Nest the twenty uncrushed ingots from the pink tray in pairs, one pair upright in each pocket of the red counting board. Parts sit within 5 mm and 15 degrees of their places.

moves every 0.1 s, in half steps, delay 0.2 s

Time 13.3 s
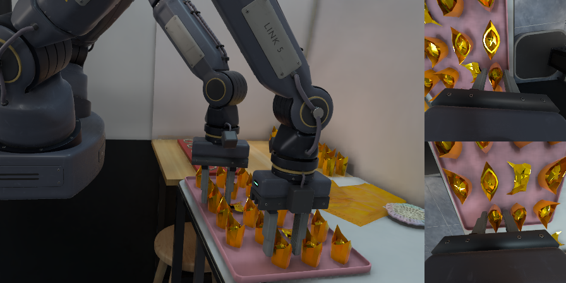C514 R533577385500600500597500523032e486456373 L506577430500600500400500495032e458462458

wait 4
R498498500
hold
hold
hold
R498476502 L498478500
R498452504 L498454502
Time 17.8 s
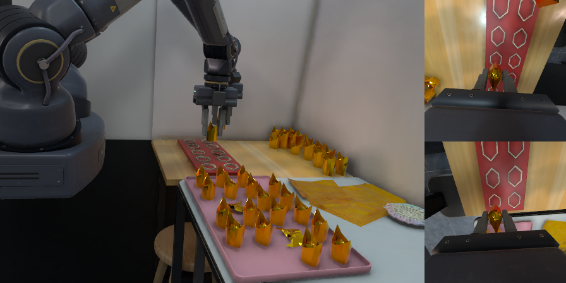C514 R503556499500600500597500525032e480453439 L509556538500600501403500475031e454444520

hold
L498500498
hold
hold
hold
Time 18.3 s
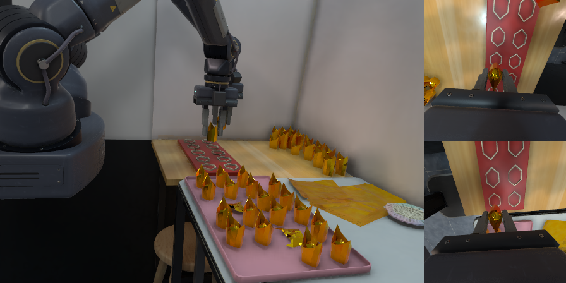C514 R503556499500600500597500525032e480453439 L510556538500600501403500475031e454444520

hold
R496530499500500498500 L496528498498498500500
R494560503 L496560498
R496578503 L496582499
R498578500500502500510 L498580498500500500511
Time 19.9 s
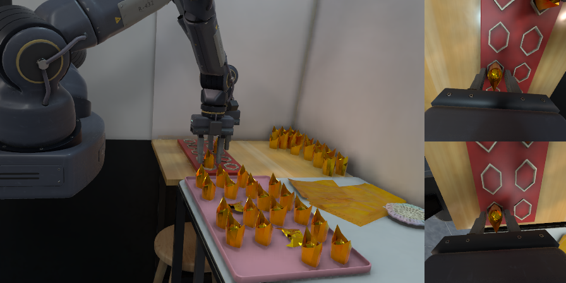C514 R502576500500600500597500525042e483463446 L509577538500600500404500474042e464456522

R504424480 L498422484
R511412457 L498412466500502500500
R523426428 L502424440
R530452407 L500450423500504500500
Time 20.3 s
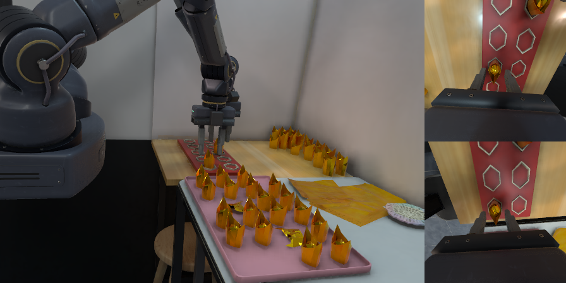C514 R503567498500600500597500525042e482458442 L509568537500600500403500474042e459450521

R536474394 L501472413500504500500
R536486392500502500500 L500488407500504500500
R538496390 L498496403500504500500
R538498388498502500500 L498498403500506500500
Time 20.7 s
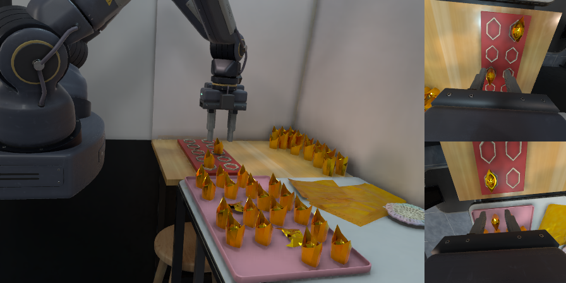C514 R509556481500600500597500525042e481448426 L509556522500600500403500476042e454442513

R538498390 L498498401500506500500
R538498390500502500500 L501498399500506500500
R538500394500502500500 L499500397500504500500
R538500392 L499498393500504500500
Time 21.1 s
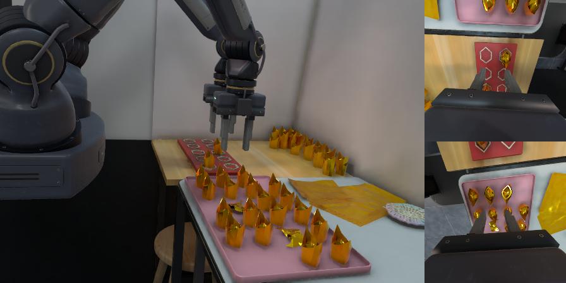C514 R517555457501600500597500523042e482444410 L509555502500600500402500480042e454441502

R537498396500502500500 L500498389500506500500
R538498394 L498498385498506500500
R537498398 L498500385498506500500
R536498404498502500500 L498500385500506500500
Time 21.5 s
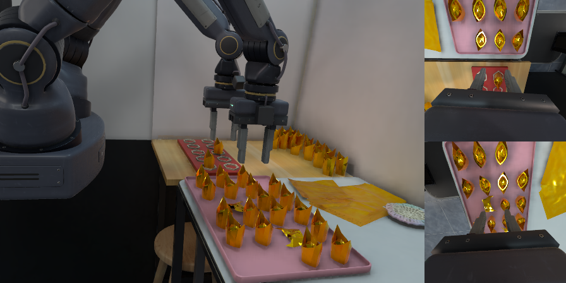C514 R526555435500600500598500522042e482444396 L510555479500600500401500483042e454442489

R535498412 L498498385500506500500
R533498413 L498498385
R533498417500502498500 L500498385498506498500
R530498425 L500500389500506500500
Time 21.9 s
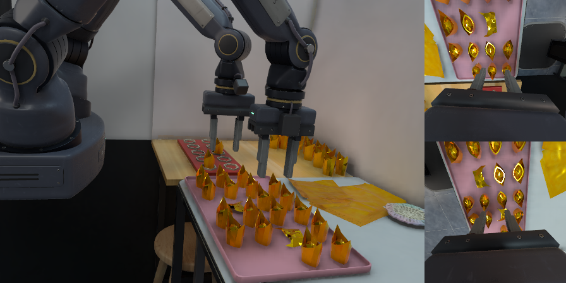C514 R534555414500600500598500521042e481445386 L510555455500600500401500487042e454446475

R529500429500502500500 L498502387500506500500e505540444
R529506431498502500500 L498506389498506500500
R525514443498502500500 L498512405
R518520456 L497520425498504500500
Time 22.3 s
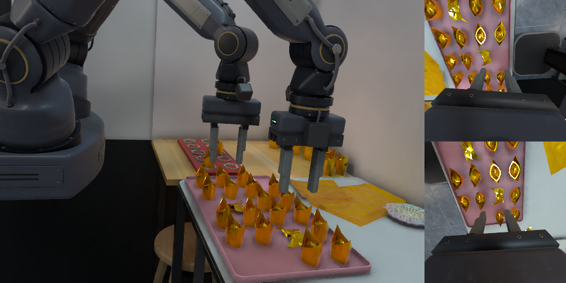C514 R540555397500600501598500520042e482448379 L510556431500600501400500491042e453453462

R509524473 L498524453
R504522486 L499524478500502498500
R500514498
L498504500
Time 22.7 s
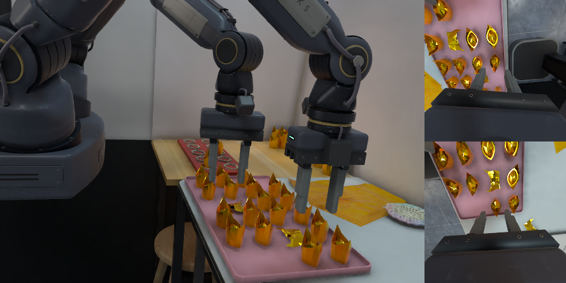C514 R545560387500600500598500519042e484452375 L510560414499600500400499494042e455461454

hold
hold
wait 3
R498496504 L497498506
hold
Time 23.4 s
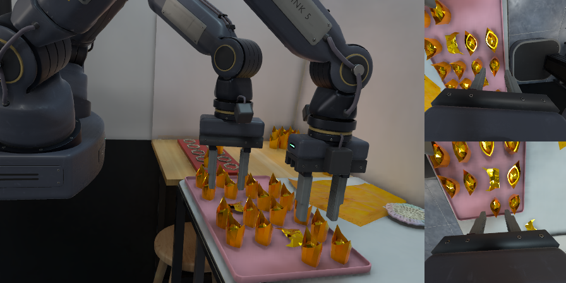C514 R545562387500600500598500519042e485453375 L510562413500600500400500494042e455463453

hold
hold
R498522502 L500522502500494500500
R498546504500502500500 L502546502500488500500
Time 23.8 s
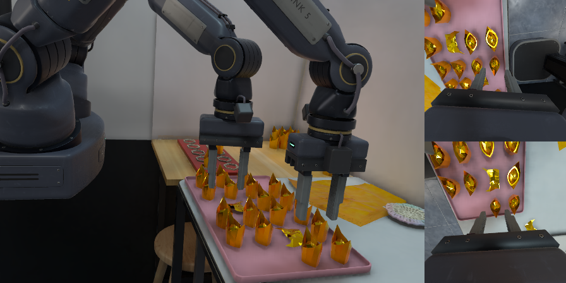C514 R545561387500600500598500519042e485453375 L510562414500600500400500494042e455462453

R498562502 L502562502500490500500
R500560502500500498489 L500560502500494500489
R498544502 L498544502
R498526502 L498526502
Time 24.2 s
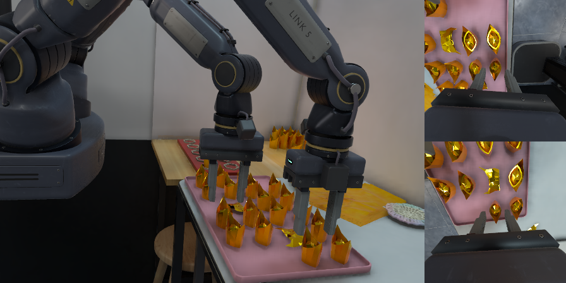C514 R545570388500600500598500518042e489458376 L510570414500600500401500489042e457467451

hold
L498502502
R498498502
hold
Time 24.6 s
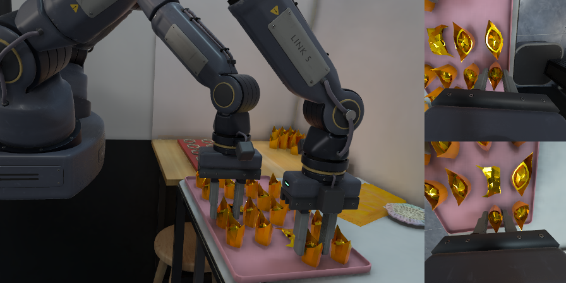C514 R545577388501600500598499519032e492462376 L510577414500600500401500488032e458471450

hold
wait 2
R498476500 L498476502
R498452502 L498452504
R493422511 L496424516
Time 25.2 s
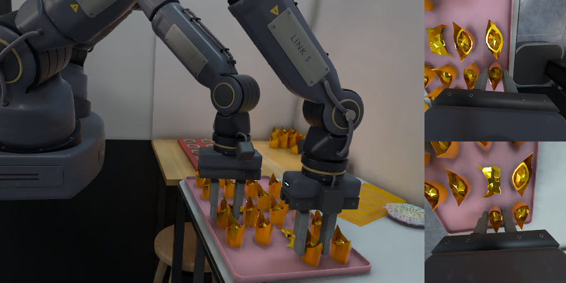C514 R545577388501600500598499519031e492462376 L510577414500600500401500488032e458472450

R487408523 L498410534
R480418544 L496420562500498500500
R474442561 L497444590500496500500
R469470573500498502500 L498470609
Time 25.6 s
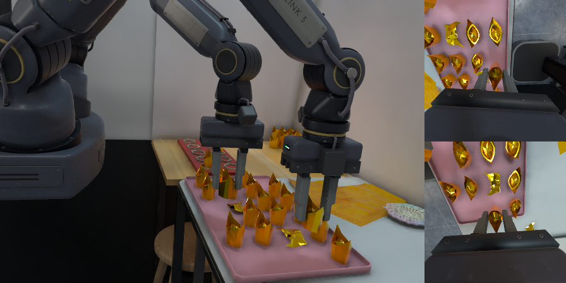C514 R544561390501600500598499519031e485453376 L510561419500600500401500488032e455462454

R466488576 L498486613500496500500
R466496580500498500500 L496496612
R463496584502498500500 L496498614500496500500
R463498588 L497498617
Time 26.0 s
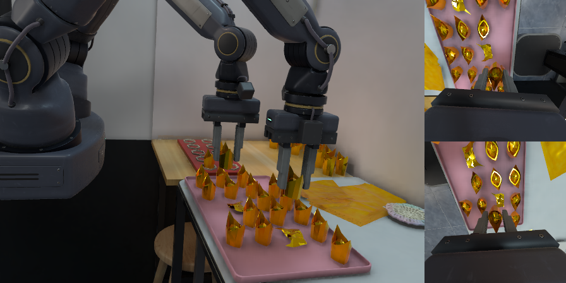C514 R538555406500600500598500520031e482447382 L510555441500600500401500485032e453450466

R462498590500498500500 L498498615502496500500
R462498596 L497498617502496500500
R459498600500498500500 L496498614500496500500
R459500602 L496498612
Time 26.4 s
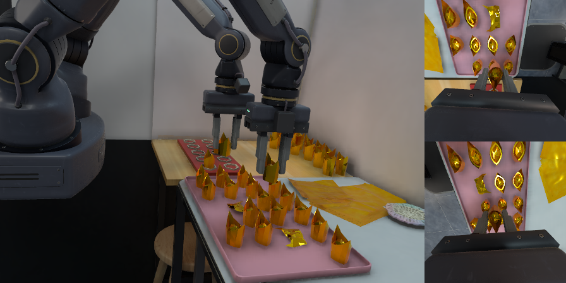C514 R530555424500600500598499521031e482445389 L510555465500600500402500482032e454444479

R459498604500498500500 L496500612500496500500
R458498606 L496500610e504496567
R460498606500498500500 L497498604502496500500e502498563
R460498606 L497498600
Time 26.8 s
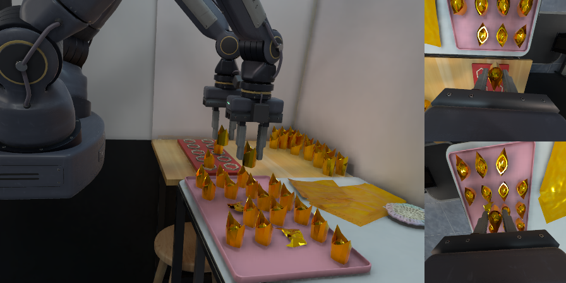C514 R522555446500600500598500522031e482444401 L510555489500600500402500480032e454441493

R458498608502498500500 L497498600500496500500
R461498604502498500500 L498498596
R461498604 L498498596502498500500
R461498604500498500500 L496500592502498500500
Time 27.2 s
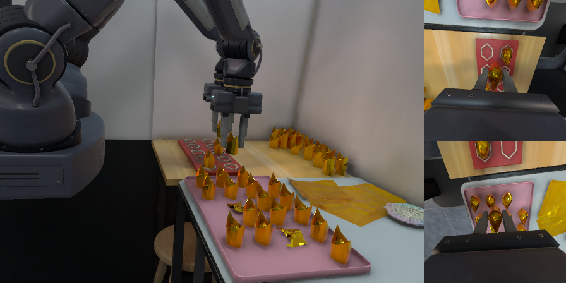C514 R514555468500600500597500523031e482445415 L509555510500600500403500477032e454441505

R461500602 L497500590500496500500
R467500587 L498500576
R473500571 L498500562
R482502548500498500500 L499500542502498500500
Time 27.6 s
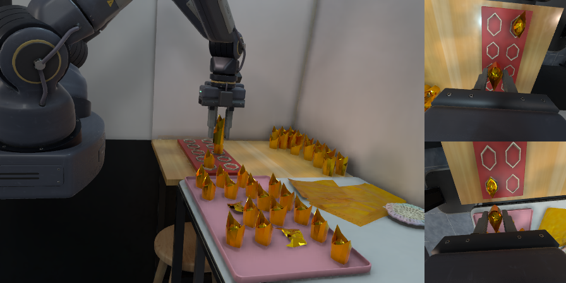C514 R506555490500600500597500524031e481449430 L509556530500600500403500476032e453442516

R488502529 L497500526
R494500513 L499500512
R498498504502500498500
hold
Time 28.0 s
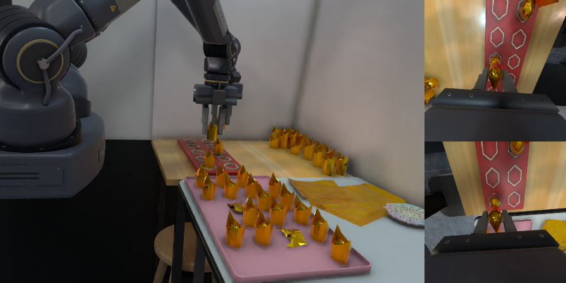C514 R503555500500600500597500525031e480453439 L509556538500600500403500475032e454444520

hold
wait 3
R498500498
R501500496 L499498494
hold
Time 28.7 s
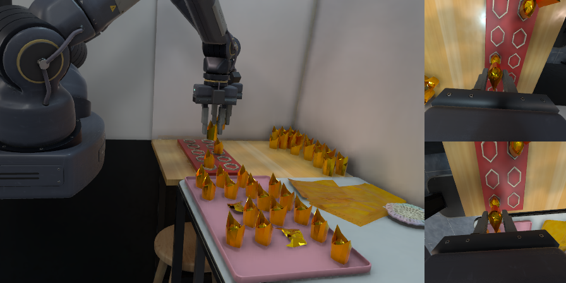C514 R503555500500600501597499525031e479453439 L509556538500600500403500475032e454444521

hold
R498498498
hold
R498502498 L498502498
R496522499 L498522500
R496546501 L498546502
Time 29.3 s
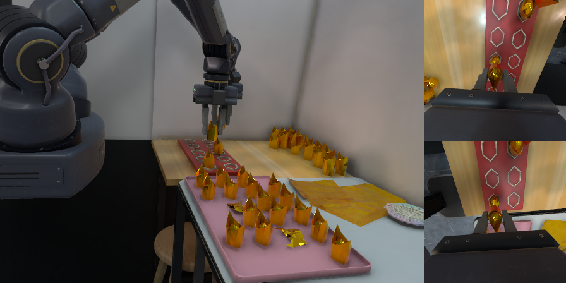C514 R503556500501600501597499525031e479453439 L509556538500600500403500475032e454444520

R496562501 L498562502
R498562500500500500511 L498562500500498500510
R496548498 L498546500
R498528498 L500526500500500498500
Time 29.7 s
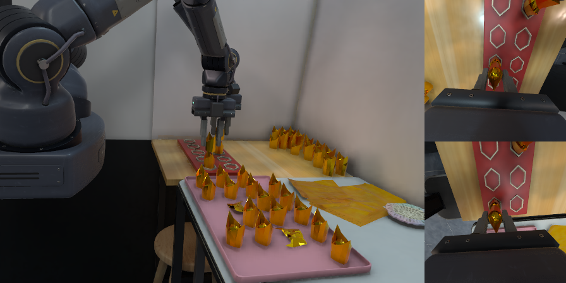C514 R502566500500600500597500525031e481457442 L509566538500600500403500474032e458448521

R498510498500498500500 L498510500
hold
R498498500500500500500
hold
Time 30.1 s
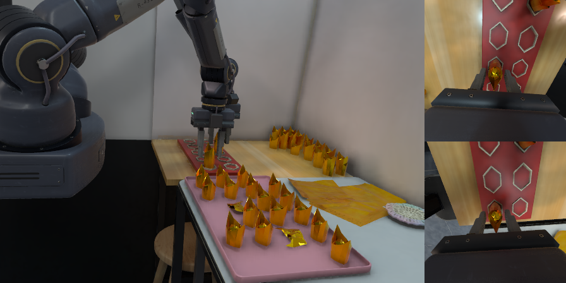C514 R502571500500600500597500526042e483461444 L509572539500600500403500474042e461452522

L500498498
hold
R498496498 L498494498
R498476498 L498476498
R501454494 L499454494
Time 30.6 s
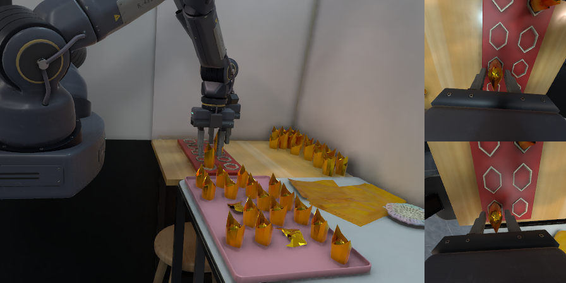C514 R502571500500600500597500526042e483461444 L509572538500600500403500474042e461452522

R511434475 L503434476500498500500
R523430448500502500500 L507428457
R536444422500504500500 L515444431500496500500
R546468405500506500500 L519468416
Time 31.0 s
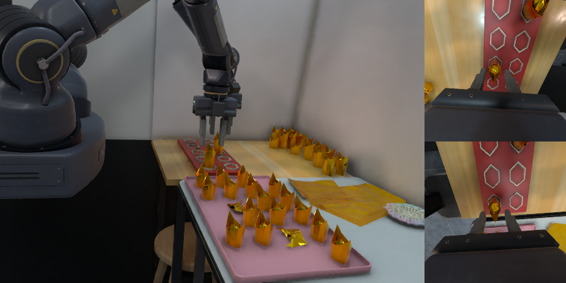C514 R504561497500600500597500526042e481456440 L510562536500600500404500473042e457448520

R549488397500506500500 L519488410500496500500
R549494397500506500500 L519494410500496500500
R549498395 L518498407500496500500
R551498398500504500500 L520498408500494500500
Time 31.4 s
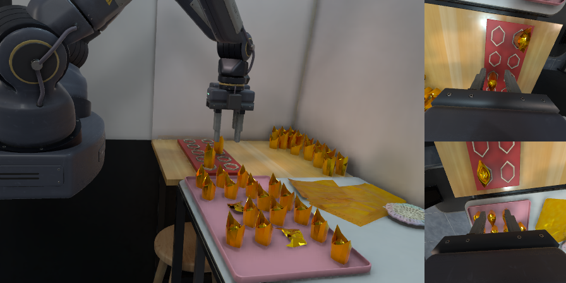C514 R513555478500600500598499522042e483449425 L514556519500600500404500471042e456444511

R551500398500506500500 L519500410
R551498400500506500500 L519498410500496500500
R549500399498504500500 L520498408498496500500
R549498399498504500500 L520498406498496500500
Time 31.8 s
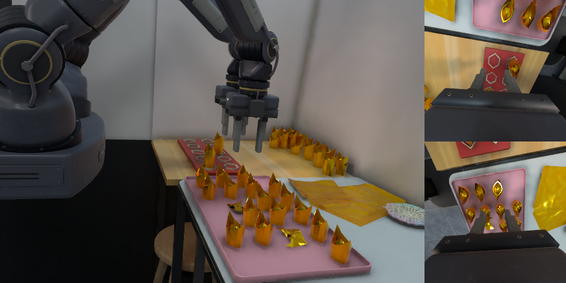C514 R525555456500600501598500518042e485447411 L518556499500600501405500468042e458445499

R549498401500506500500 L520500408500496500500
R551498400500506500500 L520500404500494500500e512524451
R551500398500506500500 L520498402
R551498402500506500500 L520498404500496498500
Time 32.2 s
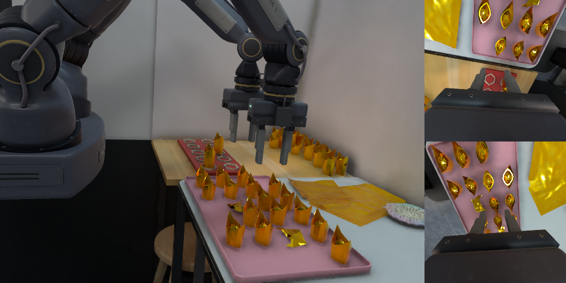C514 R535555435500600500599500515042e486448399 L523556480500600500407500464042e460448488

R551498402 L518498402498494498500
R551500402498504500500 L520500404498494500500
R550502404498506498500 L520502406500496500500
R550506406500506498500 L520506406500496500500
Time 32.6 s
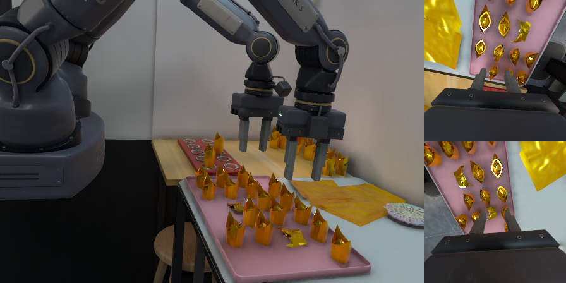C514 R546555413499600501599500511042e487451388 L527555459500600500408500461042e462454477

R542514421500506500500 L516512419
R532520440 L512520439498496498500
R519524462 L507526463
R506522483 L502522482
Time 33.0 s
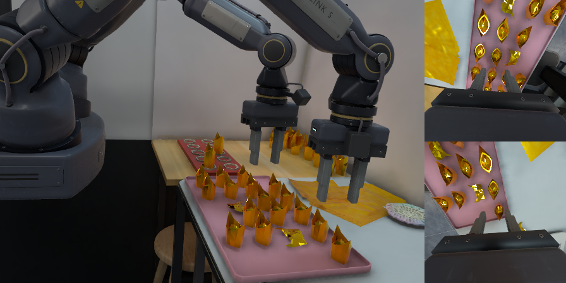C514 R557558395499600501600501507042e490457381 L531558440500600500409500458042e465464466

R501512496 L501512496500500500500
hold
R498498502
hold
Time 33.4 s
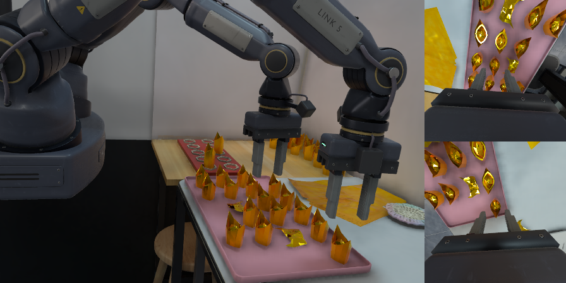C514 R559562391499600500600501507042e493462379 L532562436500600500410500457042e466469463

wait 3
L496498503
R498498504
L498498504
hold
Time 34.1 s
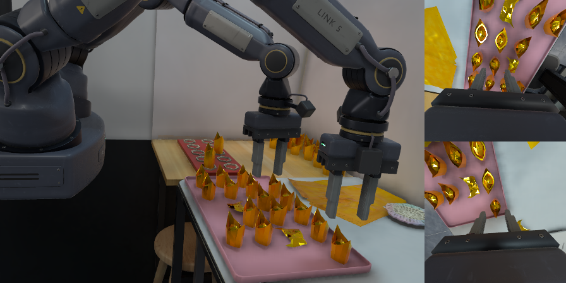C514 R559562391500600500600500507042e493461379 L532562437500600500410500457042e466469463

hold
hold
R496520501500502498500 L498522502
R498544500 L500546502500498500500
R498562500500502500500 L502564502
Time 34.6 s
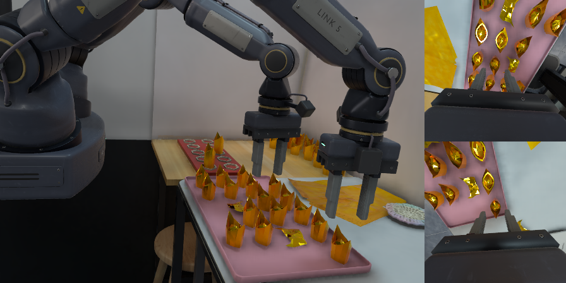C514 R559562391500600500600500507042e493461380 L532562437500600500410500457042e466469463

R500558500500502500489 L500562502500498500489
R498544500 L498544502
R496524499 L498524500
R496510501 L498510500
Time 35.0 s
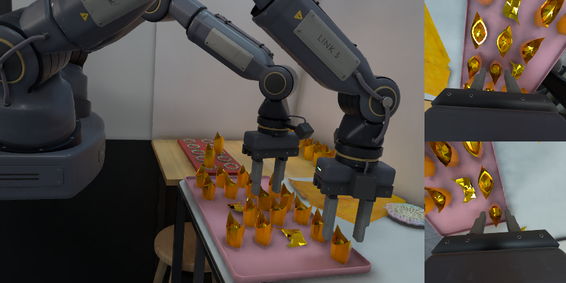C514 R559573391500600501600500505042e496467380 L533573437500600501410500456042e469476462

hold
hold
hold
hold
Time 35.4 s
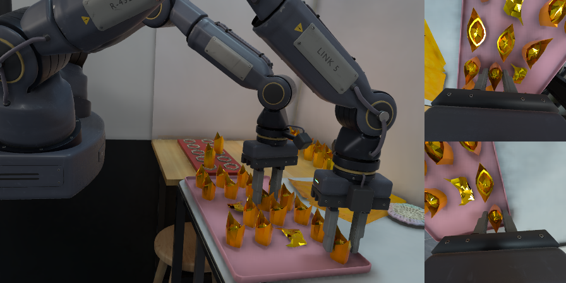C514 R558577391500600500600500505032e497469380 L533577437500600500410500456032e469478462

R498476502 L498478502
R498450504 L498452504
R494420515 L492420515
R486408532500498500500 L484408532
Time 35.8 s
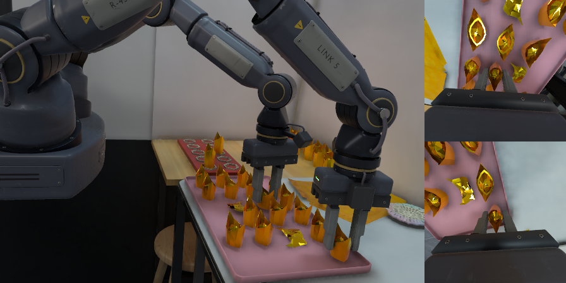C514 R558572391500600501600500505032e496467380 L533573437500600500410500456031e469475462

R476418560500496500500 L474420563500504500500
R467442585500496500500 L467444589
R463470602498494500500 L461470604500504500500
R463488604498494500500 L458488606500506500500
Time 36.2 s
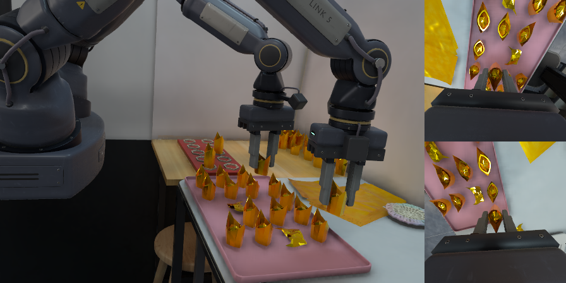C514 R555557400500600501600500507032e491458382 L529558446500600500409500458031e464463466

R460498606500494500500 L456496607500506500500
R460498608 L456498609500506500500
R460498606500496500500 L456498607500506500500
R460498606500494500500 L456498607
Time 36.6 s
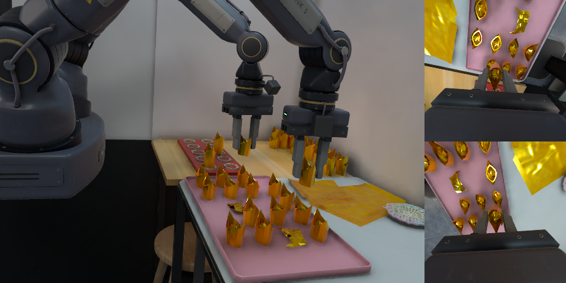C514 R546555425501600500599499511032e489452394 L520556471501600500408500462031e458448482

R460498606500494500500 L456498607500504502500
R460498606502494500500 L456498607500506502500
R460498606502494500500 L458498608502506500500
R462498606500494500500 L458498606502506500500
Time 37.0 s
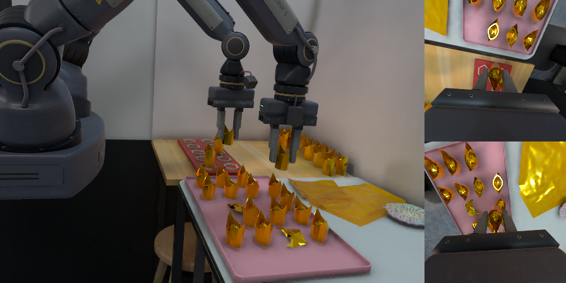C514 R539555444501600500599499515032e489451403 L512555491500600499406500465031e456443492

R460498608 L456500607500506500500e479488572
R460498606500496500500 L456500607500504500500e479490572
R461498604500494500500 L458498606500504500500
R460498606502494500500 L456498607502506500500
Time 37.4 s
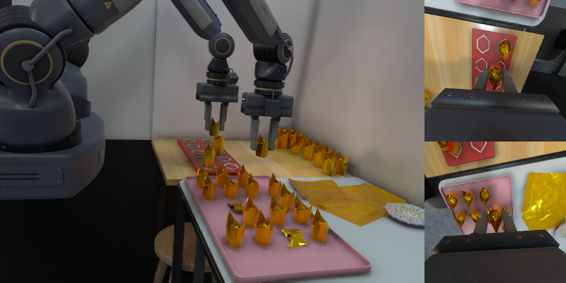C514 R532555467501600500598500518032e489452416 L503556514500600499405500469031e451439506

R463500602500494500500 L456500605502506500500
R463500600500494500500 L459498602500504500500
R467500587 L465500588500504500500
R473500573502496500500 L470500575502504500500
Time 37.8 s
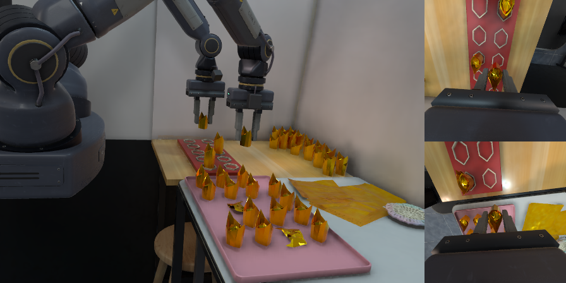C514 R524555489500600500597500523032e487456430 L494556536500600500404500472031e446437520

R480500550 L479500552
R486502530 L486500530500502500500
R492502513 L493500511
L496500501
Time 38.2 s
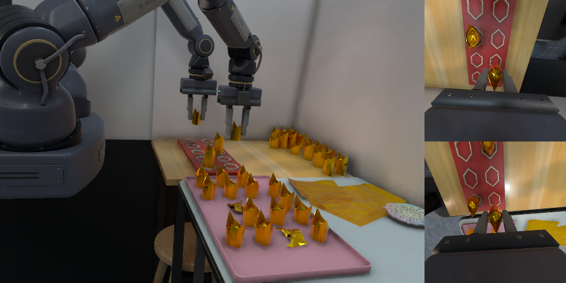C514 R519555503500600500597500525032e485461441 L489556551500600500403500475031e442438528

hold
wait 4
R501498494 L501498494
hold
hold
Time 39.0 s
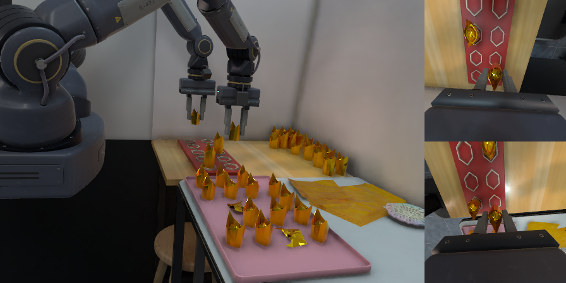C514 R518556504500600500597500525032e485462442 L488556552500600500403500475031e442438529

hold
R498530498 L498530500
R496562498500498498500 L498562500502500500500
R498582498 L498580500
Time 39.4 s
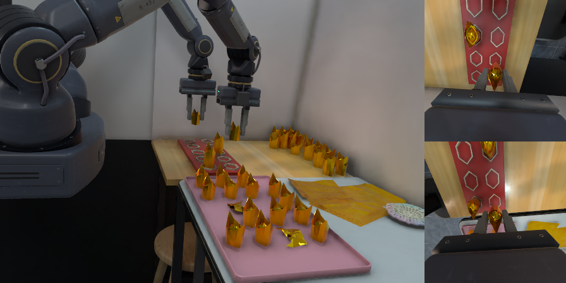C514 R519556504500600500597500525032e485463443 L489557551500600500403500475031e443439529

R498578498500500500510 L498576498500502500511
R498562498 L498560500
R498536500 L498536500
R498514500 L498514498
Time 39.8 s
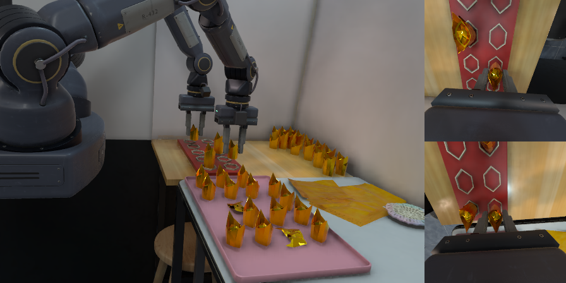C514 R518571504500600500597500525032e488469446 L489571551500600500403500476031e451447532

hold
hold
hold
hold
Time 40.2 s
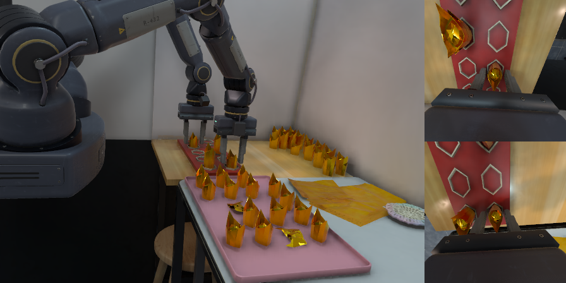C514 R518576504500600500597500525042e488472447 L489577551500600500403500476042e454450533

hold
R498476498 L500476498
R499452496 L501452496
R498424482 L502424482502498500500
R497410463500498500500 L507410463
R497422431500496500500 L516422436500494500500
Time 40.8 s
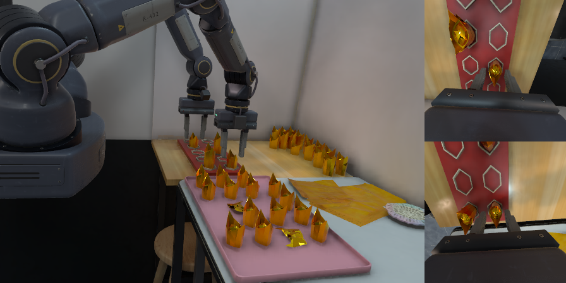C514 R518570504500600500597500525042e488469446 L489570551500600500403500476042e451447532

R496448407500496500500 L521448412500492500500
R497474393500496500500 L525474398500492500500
R496488387500494500500 L528488391500492500500e513496447
R494498384 L528498391500492500500
